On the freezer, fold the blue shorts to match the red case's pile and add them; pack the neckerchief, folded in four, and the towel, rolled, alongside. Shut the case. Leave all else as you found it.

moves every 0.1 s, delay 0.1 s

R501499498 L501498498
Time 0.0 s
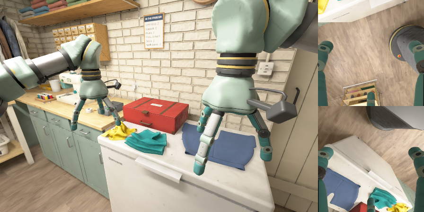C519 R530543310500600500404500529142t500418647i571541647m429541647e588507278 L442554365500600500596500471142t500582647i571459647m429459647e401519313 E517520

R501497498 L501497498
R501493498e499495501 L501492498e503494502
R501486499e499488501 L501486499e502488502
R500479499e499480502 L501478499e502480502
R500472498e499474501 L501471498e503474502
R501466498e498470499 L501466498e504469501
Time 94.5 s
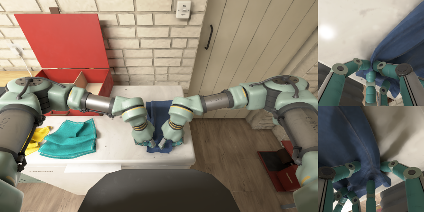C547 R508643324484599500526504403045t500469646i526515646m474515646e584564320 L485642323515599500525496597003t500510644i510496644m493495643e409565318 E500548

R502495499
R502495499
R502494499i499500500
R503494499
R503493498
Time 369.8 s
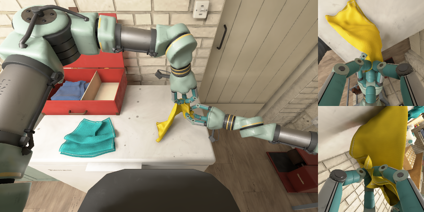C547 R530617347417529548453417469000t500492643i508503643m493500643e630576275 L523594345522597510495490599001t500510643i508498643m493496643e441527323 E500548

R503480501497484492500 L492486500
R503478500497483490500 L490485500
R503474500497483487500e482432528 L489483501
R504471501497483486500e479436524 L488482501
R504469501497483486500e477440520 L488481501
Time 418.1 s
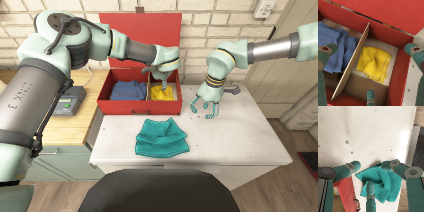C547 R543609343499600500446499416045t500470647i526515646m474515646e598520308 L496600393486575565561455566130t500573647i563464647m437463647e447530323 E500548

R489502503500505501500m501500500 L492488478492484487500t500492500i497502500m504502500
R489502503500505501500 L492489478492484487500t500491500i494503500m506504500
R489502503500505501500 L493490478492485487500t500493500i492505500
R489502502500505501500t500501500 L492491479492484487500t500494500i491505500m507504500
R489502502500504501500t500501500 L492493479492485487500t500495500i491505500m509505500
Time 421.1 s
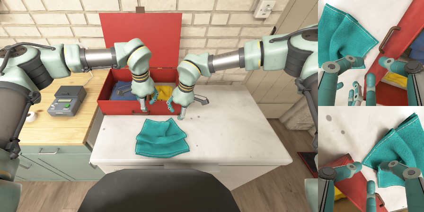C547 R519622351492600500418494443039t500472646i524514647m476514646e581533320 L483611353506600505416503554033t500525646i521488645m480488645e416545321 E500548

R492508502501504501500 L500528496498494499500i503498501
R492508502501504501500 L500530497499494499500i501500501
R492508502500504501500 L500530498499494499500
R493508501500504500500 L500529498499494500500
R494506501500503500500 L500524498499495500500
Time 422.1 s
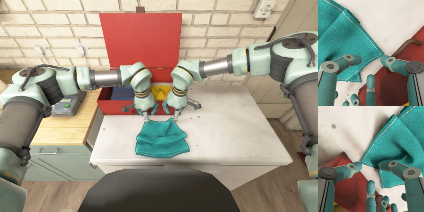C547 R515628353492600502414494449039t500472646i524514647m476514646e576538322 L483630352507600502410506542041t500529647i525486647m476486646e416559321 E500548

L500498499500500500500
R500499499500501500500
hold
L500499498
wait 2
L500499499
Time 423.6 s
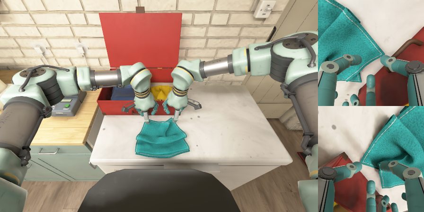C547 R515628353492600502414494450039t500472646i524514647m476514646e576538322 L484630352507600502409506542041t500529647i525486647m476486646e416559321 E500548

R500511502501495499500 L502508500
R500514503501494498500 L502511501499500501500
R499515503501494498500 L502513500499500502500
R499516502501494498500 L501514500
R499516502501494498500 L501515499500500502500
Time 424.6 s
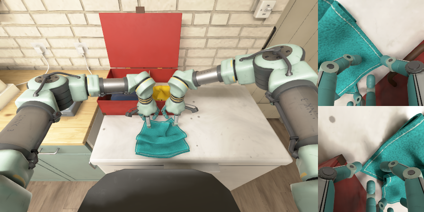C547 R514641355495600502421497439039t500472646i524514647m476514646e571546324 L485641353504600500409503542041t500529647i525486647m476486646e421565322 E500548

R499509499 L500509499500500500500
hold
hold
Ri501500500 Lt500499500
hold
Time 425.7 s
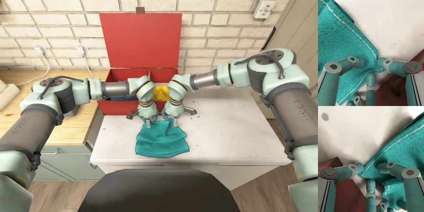C547 R514645356495600501421497439029t500476645i519511644m481510644e569549325 L485645353504600500409503542019t500519644i514492643m485491643e422568322 E500548

Rt500509497i490495496m511494496 Lt500499501i498500501m501501501
Rt500504499i496498499m504498499 Lt500501502i501499502m499499502
Rt500499502i502501502m499501502 L500499499t500502502i503498503m498498502
Rt500498502i503502503m498502502 Lm498498502
Rt500497502i504502503m496502503 Lt500502501i504497502m496498502
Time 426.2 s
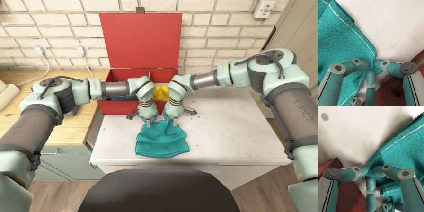C547 R514645355495600502421497439012t500484643i511506642m489506642e569549325 L485645353504600500409503542012t500516644i511494643m488493643e421568321 E500548

Rt500495502i506504503m494504503 Lt500505502i506496503m494497503
Rt500494502i507504503m492505503 Lt500506502i508495503m493496503
Rt500494502i507504503m493504502 Lt500506502i508496503m493496503
Ri507504503m494503502 Lt500505501i507496502m494497502
R500500498i505503503m497502502 Lt500501501i502499501m499499501
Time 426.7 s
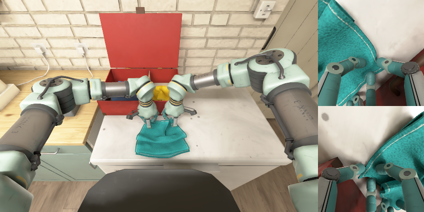C547 R514645356495600502421497439025t500478646i516509644m482511645e569549325 L485645353504600500409503542024t500521646i517490645m483490646e421568321 E500548

Rt500506498i496498499m507496498
Rt500513495i487492494m516491492 Lt500495499i495503499m506503498
Rt500502500i499500500m503498499 Lt500491497i490506496m511506495
Rt500505498i494496497m507496497 Lt500491496i489507495m512507494
Rt500506498i492496497m508495497 Lt500495498i494503498m506504498
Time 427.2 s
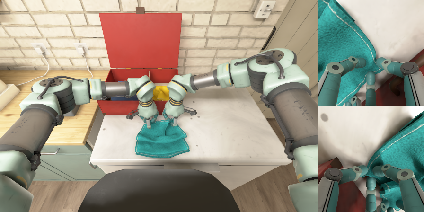C547 R514645355495600501421497439011t500485644i511506642m489506642e569549325 L485645353504600500409503542018t500518645i514492645m486492645e421568321 E500548

Ri491495496m510494495
Rt500507497i491495496m509495495 Lt500498500i497501500
Rt500508497i490495495m512494494 Lt500496499i495503498m505503498
Rt500510495i488494493m514493492 Lt500490495i488507493m512507493
Rt500513494i485493490m517491489 Lt500485493i483510489m517510489
Rt500518490i478489484m523487483 Lt500480489i476513483m523513483
R500498498m524486482 Lt500480489i476513482m524513482
Rt500518489i477489483m524485481 Lt500480488i475514481m525514481
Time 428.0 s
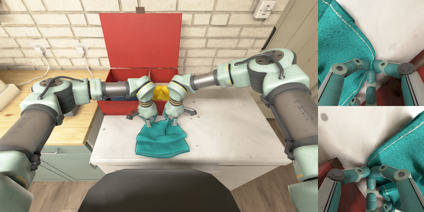C547 R514645355495600501421497439003t500490643i508501642m492506643e569549325 L485645353504600500409503542006t500512644i509495643m491495643e421568321 E500548

hold
hold
hold
Rm523484481
R500499498m523484481
Rt500517489
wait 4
R501493497500501500500 L498494498
R502487495500502501500 L496488496501499499500
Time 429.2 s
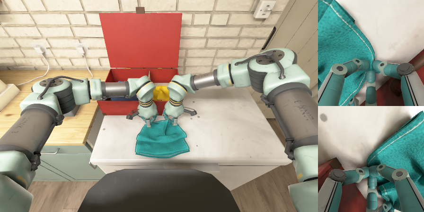C547 R514645355495600501421497439002t500491643i507498641m493507643e569549325 L485645353504600500409503542006t500512644i509495643m491495643e421568321 E500548

R503478492500504502500 L494479495m525514480
R505471490500506502500 L492472493502498498500i475514480
R507465488501508502500i477493484 L490465491502498497500
R509462487502508503500 L489461490503497497500
R510460487503509504500 L488460489503497496500
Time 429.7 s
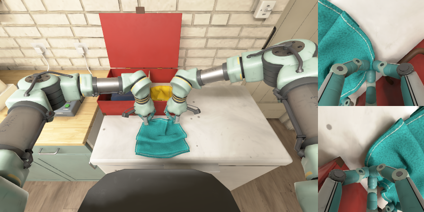C547 R516635352493600502417495445002t500491643i507498641m493507643e574543323 L482635350506600503409505540005t500511644i509495643m491495643e416564320 E500548

R511459488503509504500 L488460489504496496500
R511460489503509504500 L488460489504496495500
R510460489503508504500 L489460490504496495500
R508460490504508504500 L490459491504497496500
R506459490504507503500e517475486 L492459491504498497500
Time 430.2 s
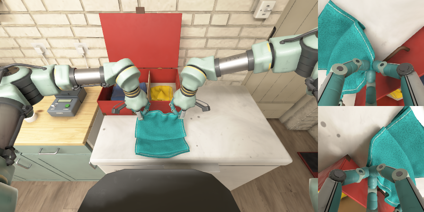C547 R520619348488599508411493455002t500491643i507498641m493507643e585532318 L477619347512599509407509536005t500511644i509495643m491495643e405556317 E500548

R505459491504505502500e514474486 L494459492504499498500
R505458492504504502500e511474486 L496459492504499498500e490475495
R504458492504503502500 L496458493505499498500
R503458493504503502500 L497458493505499499500
R503458493505503502500 L497458494505500499500
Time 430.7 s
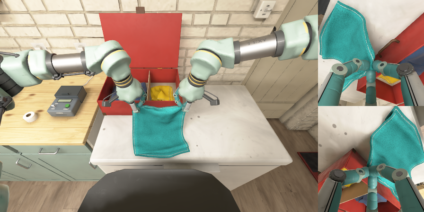C547 R522602345485598515408492461002t500491643i507498641m493507643e592521312 L475602344516598516407509535005t500511644i509495643m491495643e399546314 E500548

R502458493505502501500 L497458494505500499500
R502460494504502501500 L498459495504500499500
R501462495504502501500 L498462495504500499500
R501468496503502501500 L499468497504500499500
R501474497503502501500 L499475497
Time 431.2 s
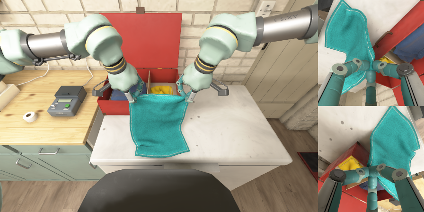C547 R523586343484596522407493464002t500491643i507498641m493507643e596512306 L474586343517596522407508535005t500511644i509495643m491495644e397537312 E500548

L500484498502500499500
R500492498
hold
hold
hold
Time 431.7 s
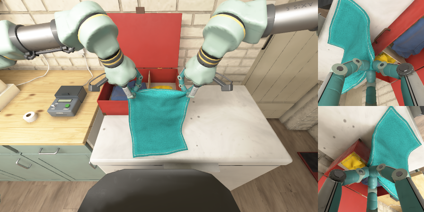C547 R523581343483596524407493465002t500491643i507498641m493507643e597509303 L474581343518595524407508535005t500511644i509495643m491495644e396533311 E500548

hold
hold
hold
hold
hold
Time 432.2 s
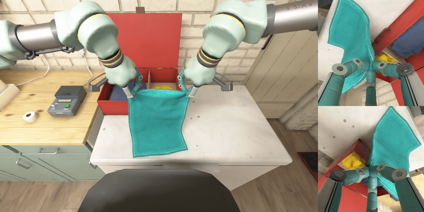C547 R523581343483596524407493465002t500491643i507498641m493507643e597509303 L474581343518595524407508535005t500511644i509495643m491495644e396533311 E500548

hold
hold
hold
hold
hold
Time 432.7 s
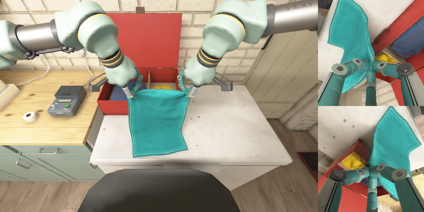C547 R523581343483596524407493465002t500491643i507498641m493507643e597509303 L474581343518595524407508535005t500511644i509495643m491495644e396533311 E500548

hold
hold
hold
hold
R500498499 L500497499
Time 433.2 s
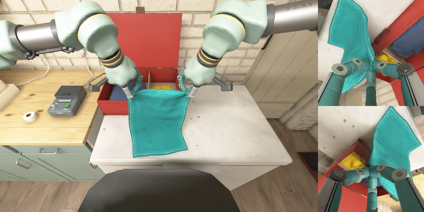C547 R523581343483596524407493465002t500491643i507498641m493507643e597509303 L474581343518595524407508535005t500511644i509495643m491495644e396533311 E500548

R500492500501500501500 L500492500501500500500
R501485501502499501500 L500485501502500500500
R501476502504499501500 L499477502504501499500
R501469503505499501500e501486490 L499469503505501499500
R500464504506499501500 L499463504506501499500
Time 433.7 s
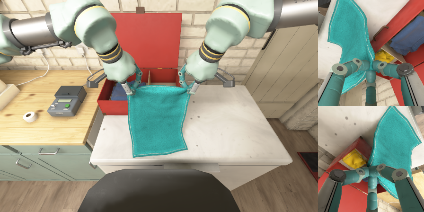C547 R523576344482595526407493464002t500491643i507498641m493507643e597508302 L474577343518595526407508536005t500511644i509495643m491495644e396531310 E500548

R500460505506499501500 L499459505507501499500
R501458506507498501500 L499458506507502499500
R501457507507498501500 L499458507507502499500
R500457508507498501500 L500457508507502499500
R500458509507499500500 L500457508507501500500
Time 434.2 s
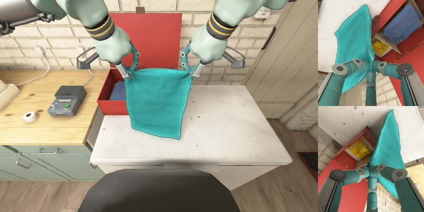C547 R523560347480592534408495461002t500491643i507498641m493507643e598501297 L473560347520592535408506539005t500511643i509495643m491495644e396523308 E500548

R500459508507499499500 L500459508507501500500
R500462508507499499500 L500462507506501501500
R500468506505499499500 L500468506506501501500
R500475505504499500500 L500475505
R500485503 L500485503503500500500
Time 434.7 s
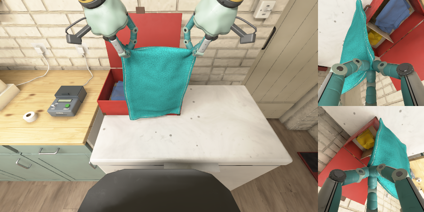C547 R523545351480589542409499459002t500491643i507498641m493507643e597495293 L474545351520588542409502541005t500511644i509495643m491495644e398514305 E500548

R500492501502500500500
hold
R500498499 L500498499
hold
hold
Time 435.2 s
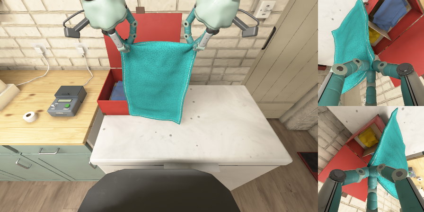C547 R523542352480588544409500459002t500491643i507498641m493507643e596494292 L474542352520588544409501540005t500511644i509495643m491495644e398512304 E500548

hold
hold
hold
hold
hold
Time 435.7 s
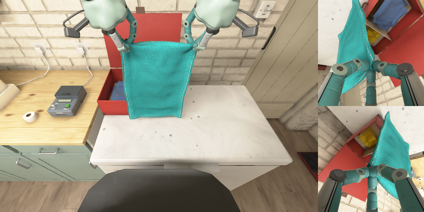C547 R523542352480588544409500459002t500491643i507498641m493507643e596494292 L474542352520588544409501540005t500511644i509495643m491495644e398512304 E500548

hold
hold
hold
hold
hold
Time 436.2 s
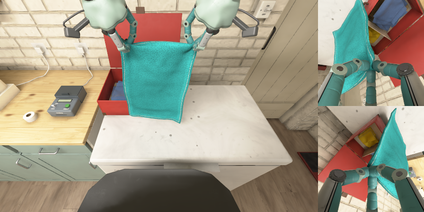C547 R523542352480588544409500459002t500491643i507498641m493507643e596494292 L474542352520588544409501540005t500511644i509495643m491495644e398512304 E500548

hold
hold
hold
hold
hold
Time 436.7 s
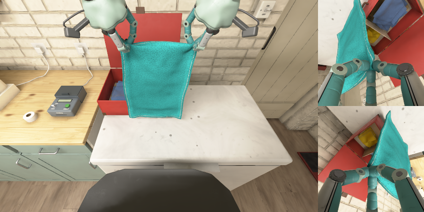C547 R523542352480588544409500459002t500491643i507498641m493507643e596494292 L474542352520588544409501540005t500511644i509495643m491495644e398512304 E500548

hold
hold
hold
hold
hold
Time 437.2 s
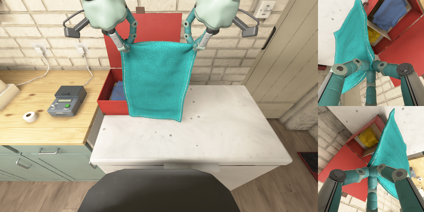C547 R523542352480588544409500459002t500491643i507498641m493507643e596494292 L474542352520588544409501540005t500511644i509495643m491495644e398512304 E500548

hold
hold
hold
hold
hold
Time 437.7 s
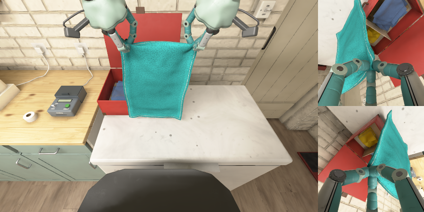C547 R523542352480588544409500459002t500491643i507498641m493507643e596494292 L474542352520588544409501540005t500511644i509495643m491495644e398512304 E500548

hold
B500497500
B500491500
B500481500
B500471500
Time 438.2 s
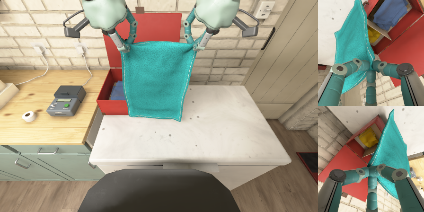C547 R523542352481588544409500459002t500491643i507498641m493507643e597494292 L474542352521587544409502540005t500511644i509495643m491495644e399512305 E500548

B500461500
B500453499
B500446499
B500441500
B499438500
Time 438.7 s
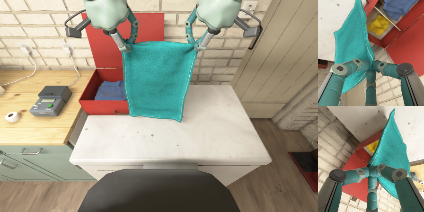C547 R524542352480588544409499459002t500491643i507498641m493507643e594494291 L474542352520588544409501540005t500511644i509495643m491495644e396512305 E500548

B499436500
B500436500
B500437500
B500440499
B500444499
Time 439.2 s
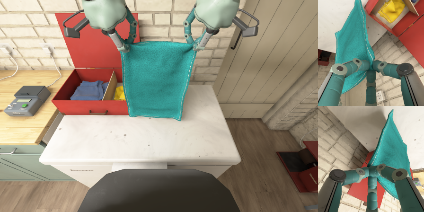C547 R523542352480588544409500459002t500491643i507498641m493507643e593494292 L474542352520588544409501540005t500511644i509495643m491495644e395512304 E500548

B500450500
B500458500
B500467500
B500476500
B499486500
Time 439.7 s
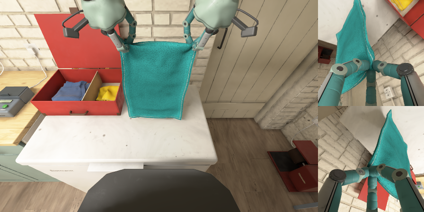C547 R522542352480588544409499459002t500491643i507498641m493507643e593494292 L473542352520588544408501540005t500511644i509495643m491495644e395512304 E500548

hold
R497498498
hold
hold
hold
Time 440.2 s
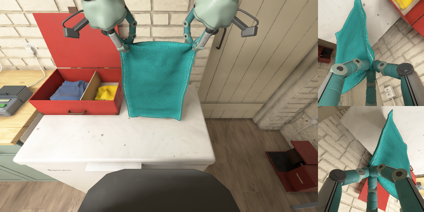C547 R523542352480588544409500459002t500491643i507498641m493507643e597494292 L473542352521587544409501540005t500511644i509495643m491495644e399512304 E500548

hold
hold
hold
hold
hold
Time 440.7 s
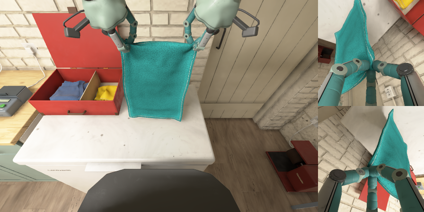C547 R523542352480588544409499459002t500491643i507498641m493507643e596494292 L474542352520588544409501540005t500511644i509495643m491495644e398512304 E500548

hold
hold
hold
hold
hold
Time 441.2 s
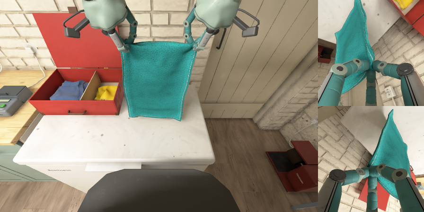C547 R523542352480588544409500459002t500491643i507498641m493507643e596494292 L474542352520588544409501540005t500511644i509495643m491495644e398512304 E500548

hold
hold
hold
hold
hold
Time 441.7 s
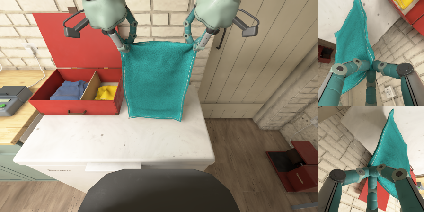C547 R523542352480588544409500459002t500491643i507498641m493507643e596494292 L474542352520588544409501540005t500511644i509495643m491495644e398512304 E500548

hold
hold
hold
hold
hold
hold
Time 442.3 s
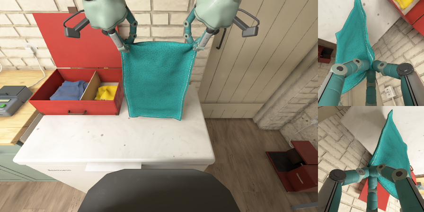C547 R523542352480588544409500459002t500491643i507498641m493507643e596494292 L474542352520588544409501540005t500511644i509495643m491495644e398512304 E500548

hold
hold
hold
hold
hold
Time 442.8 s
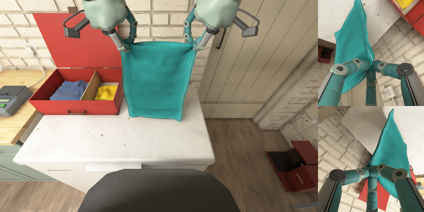C547 R523542352480588544409500459002t500491643i507498641m493507643e596494292 L474542352520588544409501540005t500511644i509495643m491495644e398512304 E500548

hold
R500499504501500500500 L500499504501500500500
R500499510502500500500 L500499510502500500500
R500499518503500500500 L500499518503500500500
R500499524504500500500 L499499524504500500500
R501500529505500500500 L499499529505500500500
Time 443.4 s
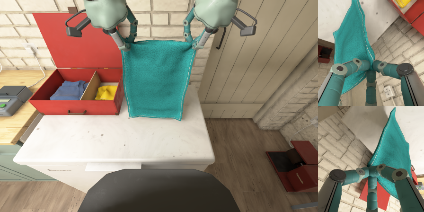C547 R523542355480587545409500459002t500491643i507498641m493507643e596495293 L474542355520587545409500541005t500511644i509495643m491495644e399513305 E500548

R501500533505500499500 L499499532505500501500
R500500534506499499500 L499499534506500501500
R500500534506499499500 L499500534506500501500
R500500534506499500500 L499500534506500500500
R500500534506500500500 L499500534506500500500
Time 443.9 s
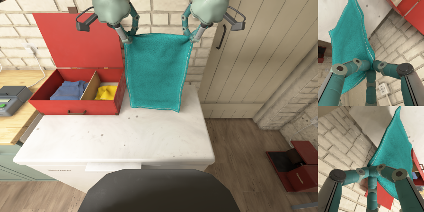C547 R523542368480584551409504459002t500491643i507498641m493507643e592497298 L473543368520584551409497541005t500511644i509495643m491495644e402515308 E500548

R500500534506500500500 L500499534506500500500
R500500534506500500500 L500500534506500501500
R500501534506500500500 L500500534506500501500
R500501534506500500500 L500500534506500501500
R501501534506500499500 L500501533506500500500
